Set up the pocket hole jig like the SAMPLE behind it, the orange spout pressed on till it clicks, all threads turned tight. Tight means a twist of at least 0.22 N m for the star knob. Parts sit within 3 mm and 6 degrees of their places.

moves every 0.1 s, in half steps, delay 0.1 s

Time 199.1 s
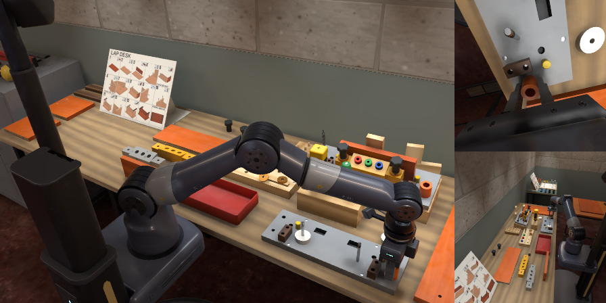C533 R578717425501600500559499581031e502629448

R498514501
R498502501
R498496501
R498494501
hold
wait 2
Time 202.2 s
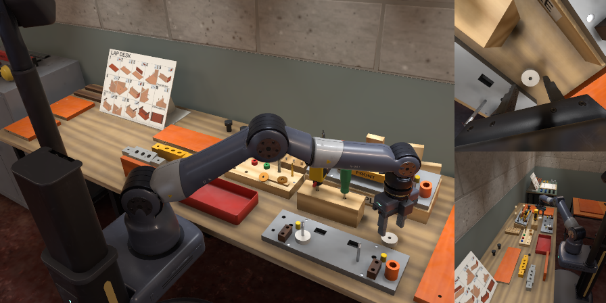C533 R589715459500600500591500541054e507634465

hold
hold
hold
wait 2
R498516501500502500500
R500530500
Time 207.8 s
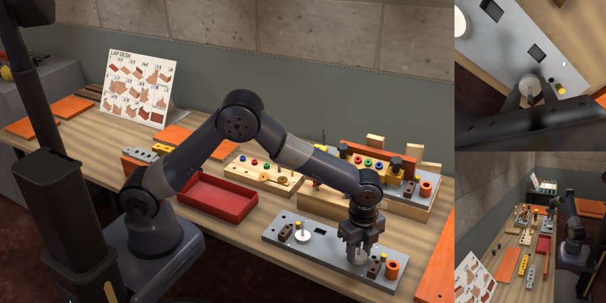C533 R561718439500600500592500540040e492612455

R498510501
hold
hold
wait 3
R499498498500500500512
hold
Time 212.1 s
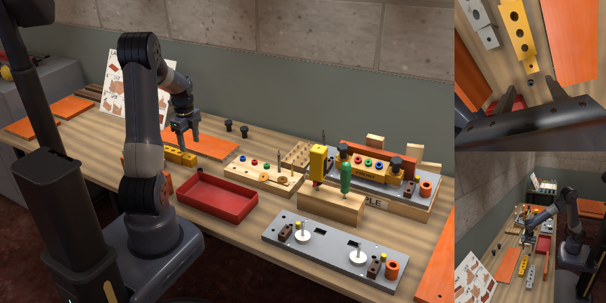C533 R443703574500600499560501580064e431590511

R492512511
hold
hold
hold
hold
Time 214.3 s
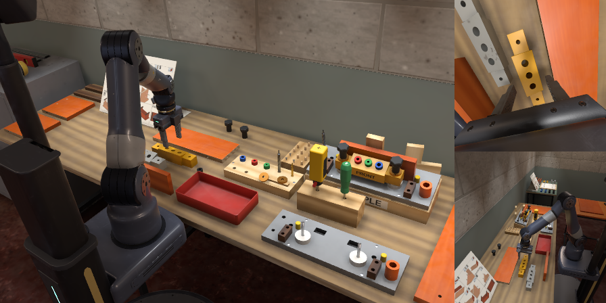C533 R427705587500600500559500581064e416591524

hold
hold
R499504498
R497510499
R499510498
R501508497
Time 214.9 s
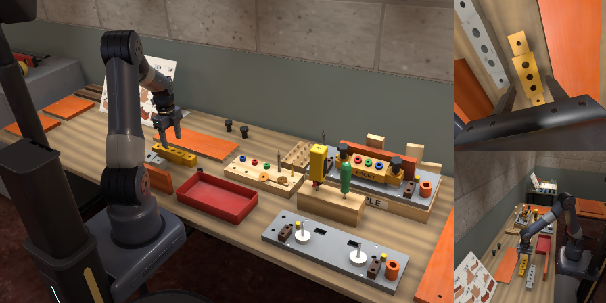C533 R426707587500600500559500581064e416591525

hold
hold
hold
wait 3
R500516500500498500500
R498536501
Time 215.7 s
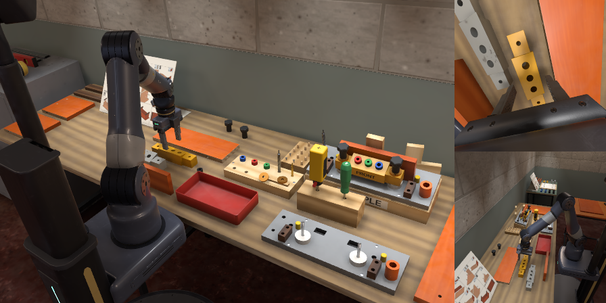C533 R427708587500600500559500581064e416592526

R499544498
R501540497
R501534497
R500526500500500500493
R499516498
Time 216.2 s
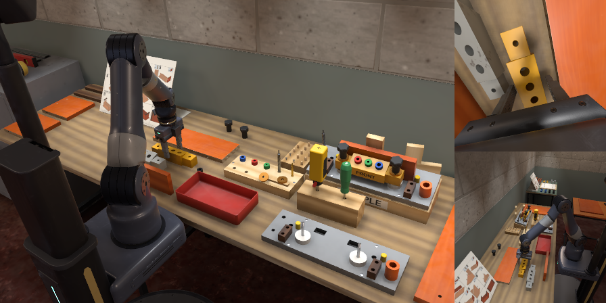C533 R426719587500600500558500581064e417596533

R502512499
R501510497
R501506497
hold
hold
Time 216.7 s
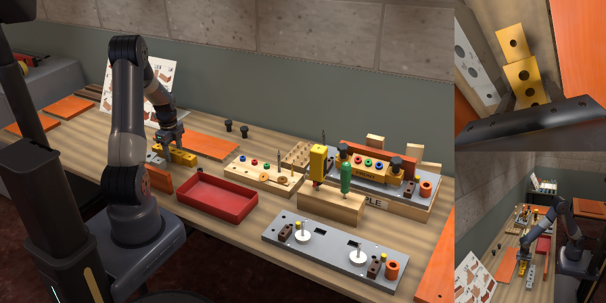C533 R426722587500600500558500581057e417597534

R500498500502500499483
hold
hold
hold
hold
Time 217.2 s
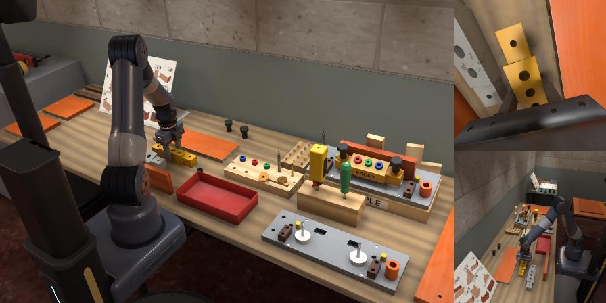C533 R426722587500600500558500581048e417597534

hold
R501488497500500500490
R503470496500498500500
R505438493500488500500
R512408485500476500500
R529398465500466500500
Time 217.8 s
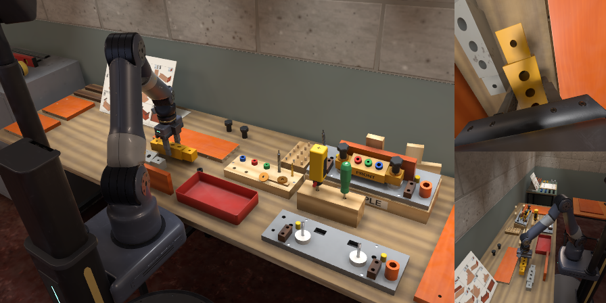C533 R427710586500600500550500586048e417592526

R548404444500458500500
R566426426500454500500
R577446414498448501500
R583470407498444501500
R585486406499442498500
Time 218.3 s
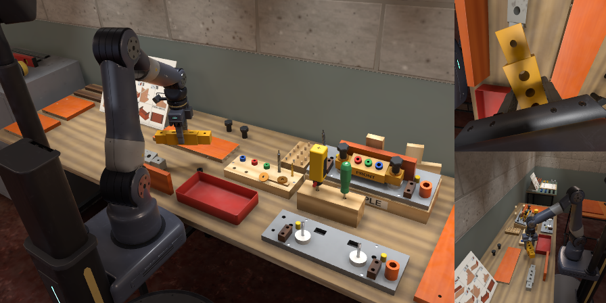C533 R445692566499600500507500600048e419583503

R586494405499438498500
R586498405499434498500
R585500406499434498500
R583500407499434498500
R580500410499434498500
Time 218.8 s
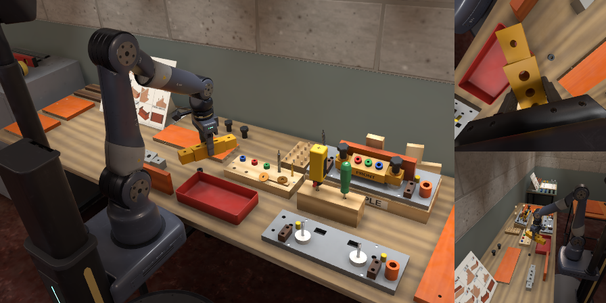C533 R467691540499600501448499586048e420581492

R581500412499432498500
R579500413497434499500
R579500413497434499500
R579500413499434498500
R579500413499434498500
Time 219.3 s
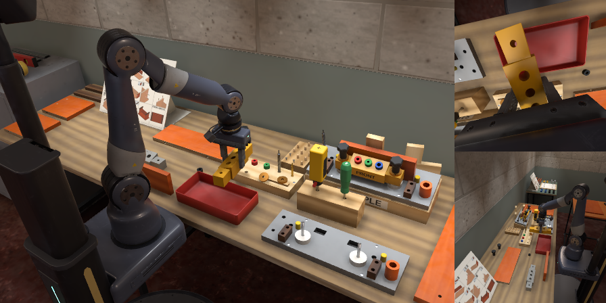C533 R488692516499600501408499538048e427581488

R584498408499432498500
R582500409499434498500
R585500406497434499500
R586500405497436499500
R588500404499438498500
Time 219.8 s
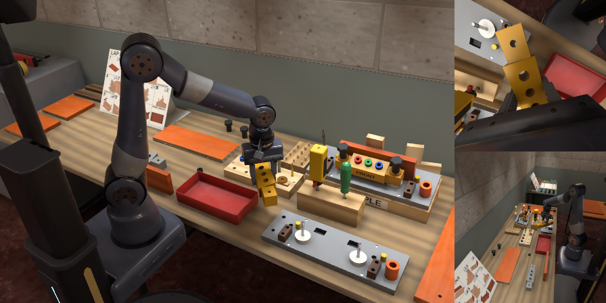C533 R510691491499600500403499477048e441585484

R590500403499440498500
R587500407499444498500
R588500404499446498500
R585502406499454498500
R582504409497458499500
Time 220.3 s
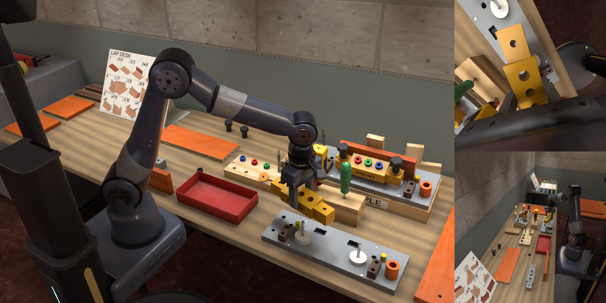C533 R531691467500600500425500434048e455592477

R570508422498468501500
R555510441500478500500
R530516467499488498500
R509518491
R499512503
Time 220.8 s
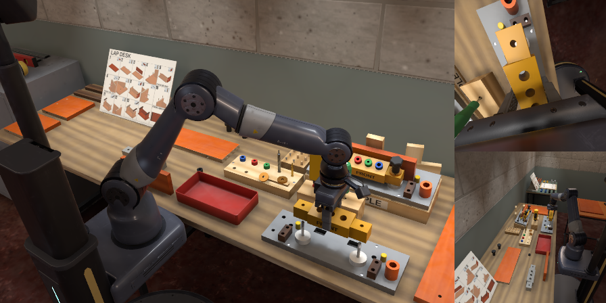C533 R545696451500600500441500419048e469603468

hold
R498498501
hold
hold
hold
R496496502
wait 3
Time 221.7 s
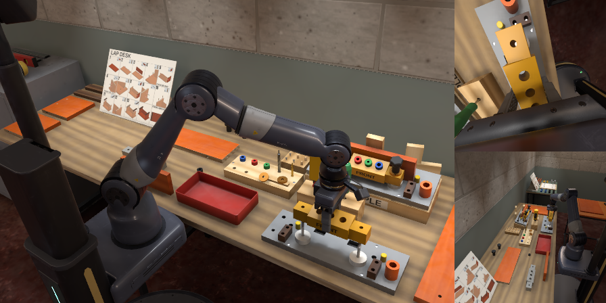C533 R545696451500600500441500419048e469603468

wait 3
R497508499502500499500
R499518498
R499522498
R500524500
R498532501
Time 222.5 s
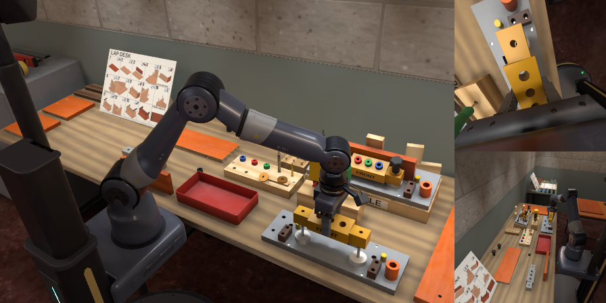C533 R545702451500600500441500419048e471605468

R498538501
R498536501
R497532499
R500522500
R498516501
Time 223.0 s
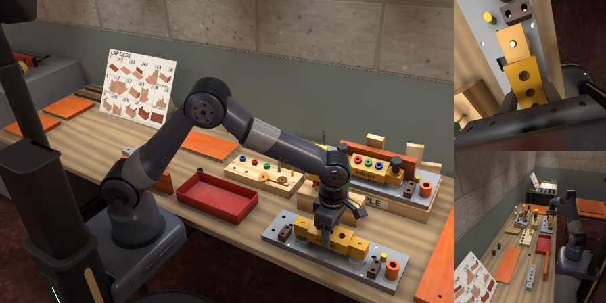C533 R545711451500600500441500419048e474608467

R498510501
R498506501
hold
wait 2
R497498499
hold
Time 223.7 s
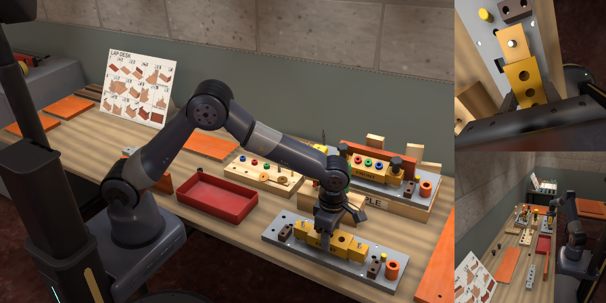C533 R545713451500600500441500419048e475609467

hold
hold
R498500501500500500510
R498500501500500500508
hold
hold
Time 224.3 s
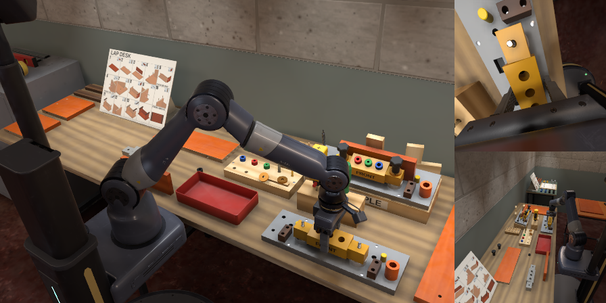C533 R545714451500600500441500419056e475609467

R500492500
R500478500
R498460501
R498442501
R491426513501508502490
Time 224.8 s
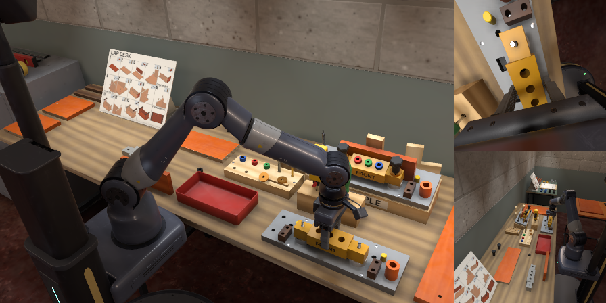C533 R545707451500600500441500419056e472606467

R477414534504524507500
R462420562507540510500
R450440583508550512500
R443462596511556512500
R441478597513558512500
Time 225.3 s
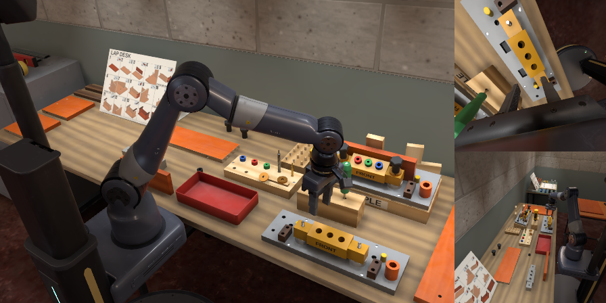C533 R538689463495600505422499438046e464598473

R445486595514560511500
R448492593514560511500
R451498590515560508500
R453500589516560505500
R453502589517560503500
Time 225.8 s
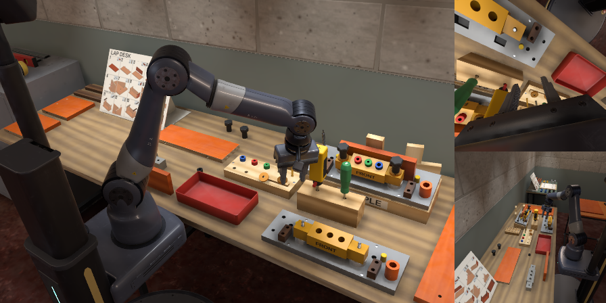C533 R523686492495597523400496495046e449589481

R453508589517558503500
R454516591518558500500
R453526593517560498500
R456540590516558496500
R462560580515554495500
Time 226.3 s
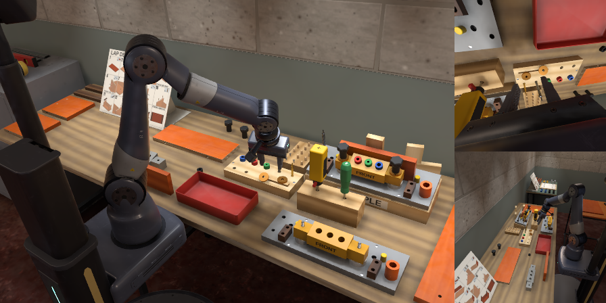C533 R511690517512592536413492549046e437584486

R472570556512544494500
R485568532509530495500
R496554513505518497500
R501536506502508499500
R501518502500502500500
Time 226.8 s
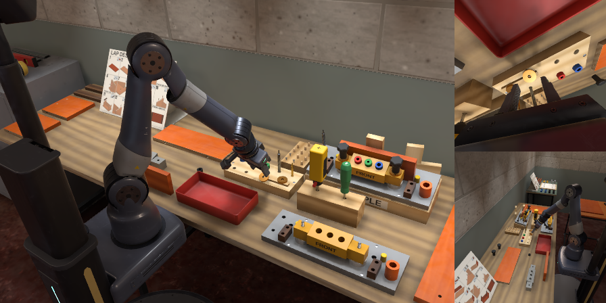C533 R506707528528588538432491572046e443586492

R500506500
R500502500
R500500500
hold
hold
hold
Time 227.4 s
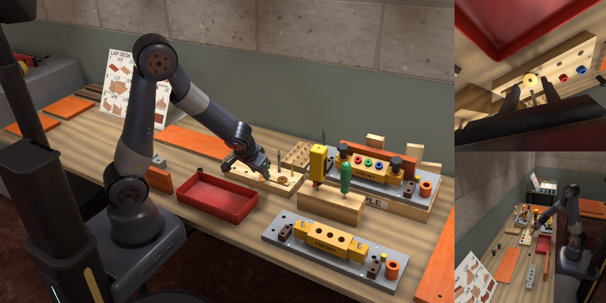C533 R506708529528589537432491573046e443587492

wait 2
R504508503
R506516508
R506518508
R505516506500500500497
R505514506
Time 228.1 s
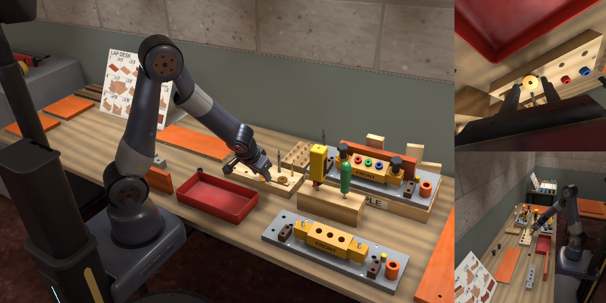C533 R507712530528589537432491573045e447589494

R504510504
R502508504
R502506504
hold
hold
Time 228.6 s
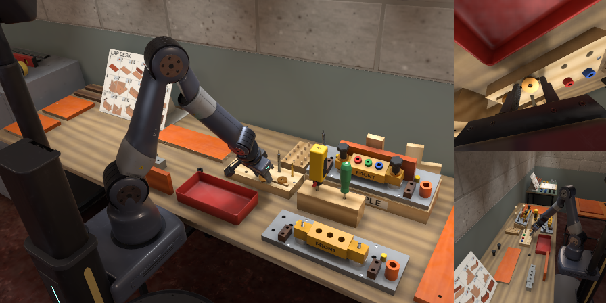C533 R508714531528589537432491572043e450590495

R499498498500500500484
hold
hold
hold
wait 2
R500500500502500499490
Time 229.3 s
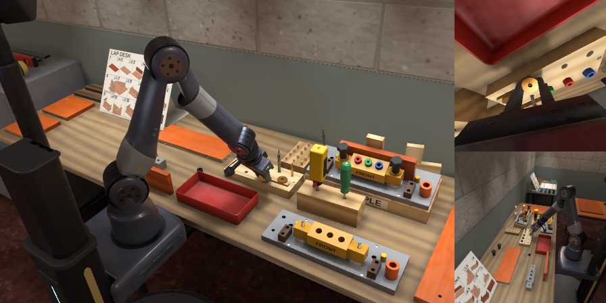C533 R508714531528589537432491573032e450590495

R499498498
R496490496
R495476489498502501500
R500450482496510504500
R509428469492522506500
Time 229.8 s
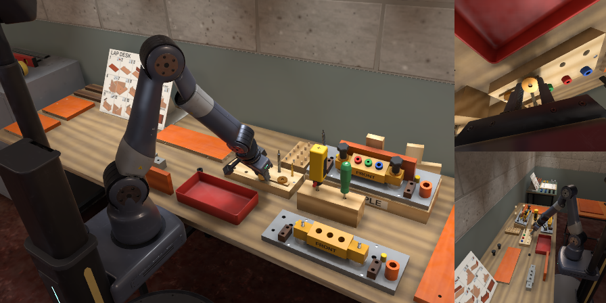C533 R508709529528589536434490575032e444587493

R521428440489534510500
R530440413487544513500
R537462396486550516500
R538478389486554521500
R538490389488556522500
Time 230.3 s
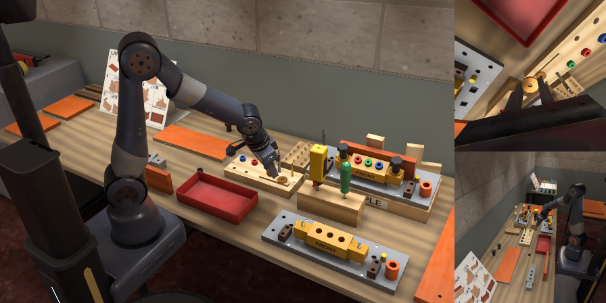C533 R516695506525596514470494595032e437584486

R536496390489556523500
R536502390492556524500
R536504390496554522500
R535506393497548521500
R532506399498540519500
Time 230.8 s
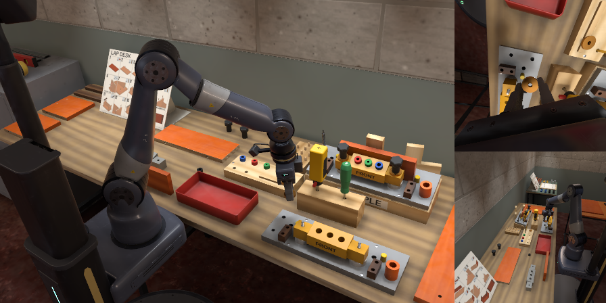C533 R525695476507600500521498598032e450589479

R527510417500530513500
R520512443501518506500
R511516472499508503500
R503518492
R498512501500500500500
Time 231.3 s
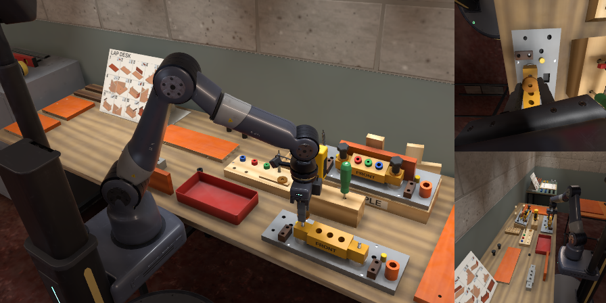C533 R529698462500600500536500593032e458594474

hold
hold
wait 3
R498508501
R496518502499498498500
R499524503
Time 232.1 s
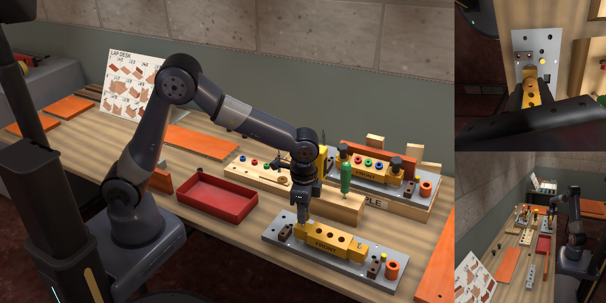C533 R529700462500600500536500593032e459594473

R499522503
R500520500
R497516499
R497512499
R500508500
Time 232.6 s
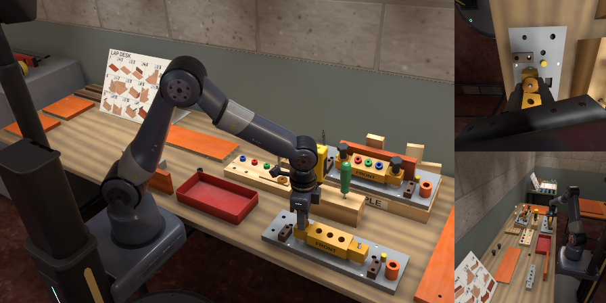C533 R529706463501600500535500593032e461596473

hold
hold
hold
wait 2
R498500501500500500510
hold
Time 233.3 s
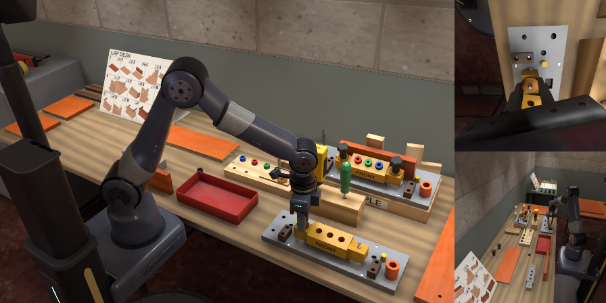C533 R529707463501600500535500593036e462596473

hold
hold
R500486500
R498462501
R496436511500502500504
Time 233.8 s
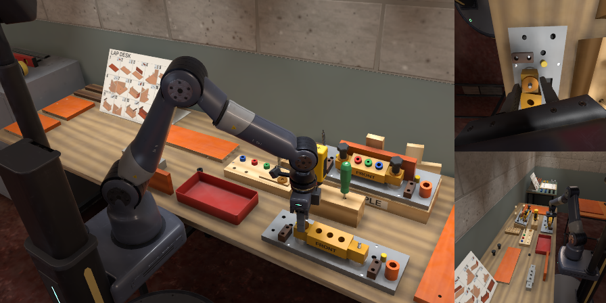C533 R529703463501600500535500593042e460595473

R494416528500504500500
R492418555500508500500
R490438583500510500500
R487462603501510502500
R486478610501512502500
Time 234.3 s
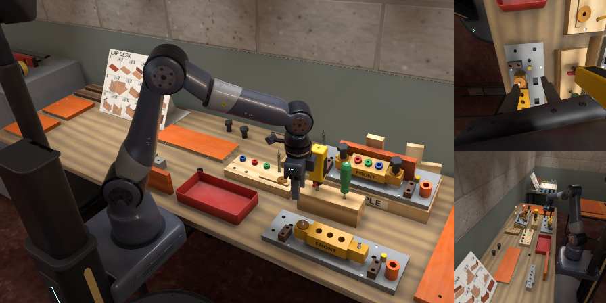C533 R527685480500600500542500591046e451589481

R486490615500514500500
R485500617502514499500
R485514613503512501500
R488528609503512501500
R490548599500512500500
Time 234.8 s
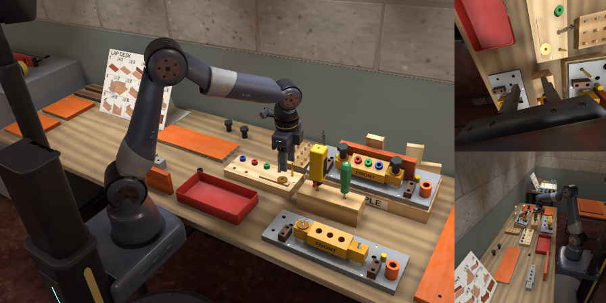C533 R524687512500600500553500585046e451590492

R490568581500510500500
R494574555503508501500
R497568529
R498552510502502499500
R498534501
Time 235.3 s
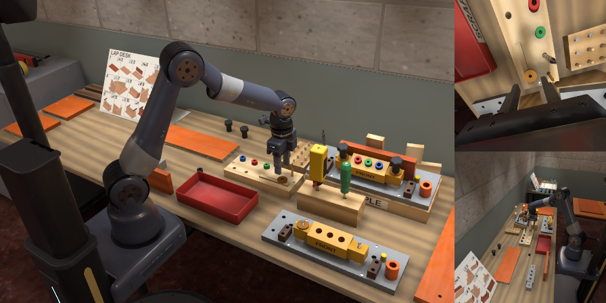C533 R523705525500600500558500581046e459597500

R499518498
hold
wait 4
R499498498
hold
hold
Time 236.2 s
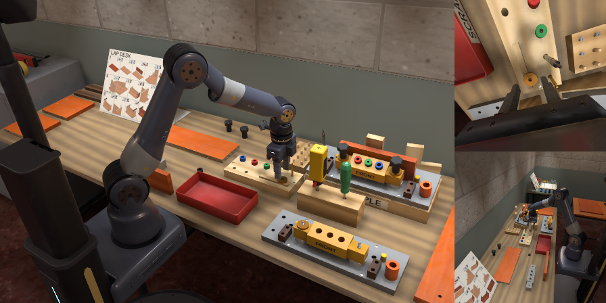C533 R523707525500600500559500581046e460597501

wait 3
R499510498500502500500
R499518498
R500520500
R500518500500500500497
R497516499
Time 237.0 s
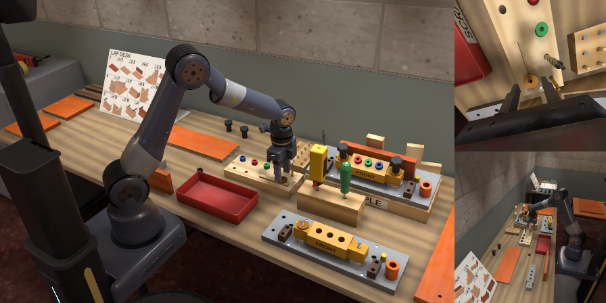C533 R523711525500600500559500581045e462599501

R497514499
R499510498
R500506500
hold
hold
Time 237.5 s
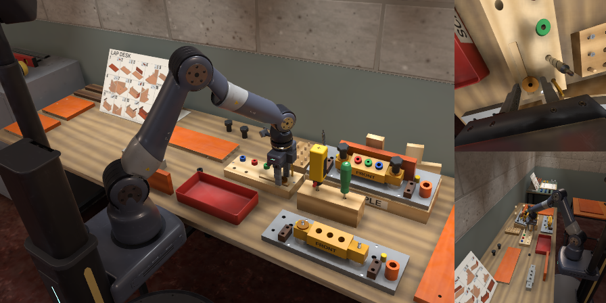C533 R523714525500600500559500581043e463600502

R499500498500500500484
hold
hold
hold
hold
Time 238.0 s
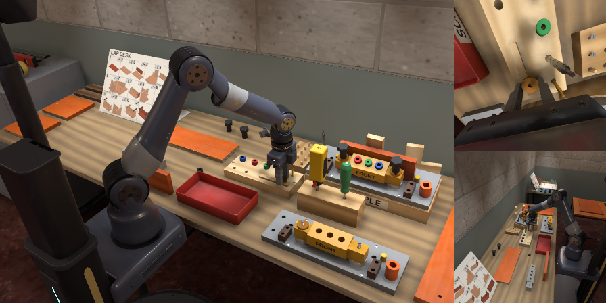C533 R523714525500600500559500581033e463600502

hold
R500488500500500500490
R499470498
R499438498
R500406496
R501386493
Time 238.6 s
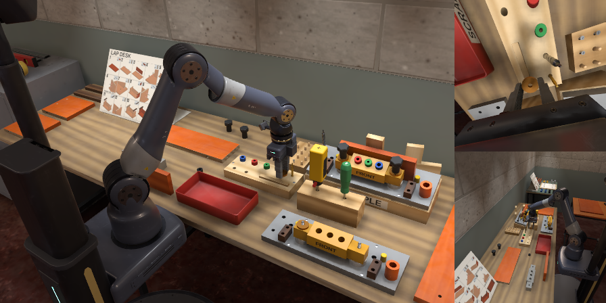C533 R523702525500600500559500581033e457595500

R504376489
R507374483
R512378471
R520390452
R529406434
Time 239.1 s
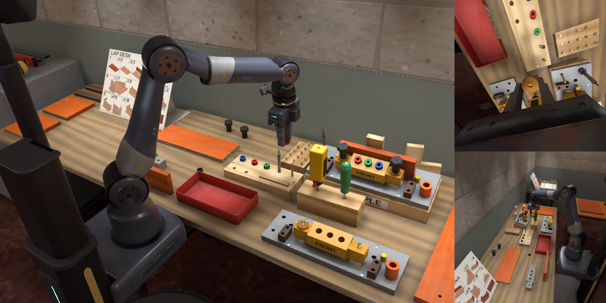C533 R526669518500600500559500581033e448589493

R541440412
R549474392
R553494384
R554500385
R553500384
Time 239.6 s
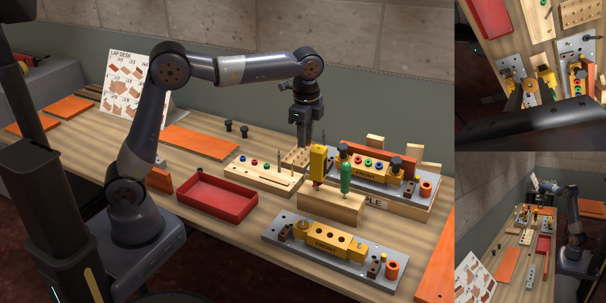C533 R539660489499600501559500581033e455592484

R553500384
R552500386
R552502386
R554508385
R551520392
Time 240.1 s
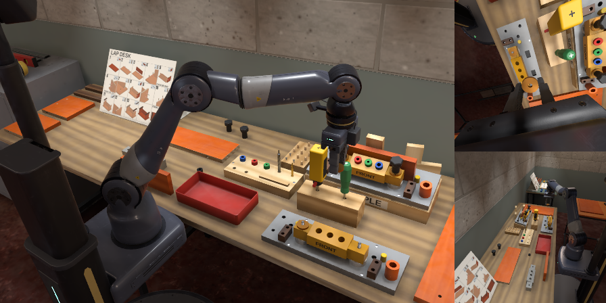C533 R553661457499600501559500581033e470603471

R542554410
R532588430
R521610453
R512612474
R504600489
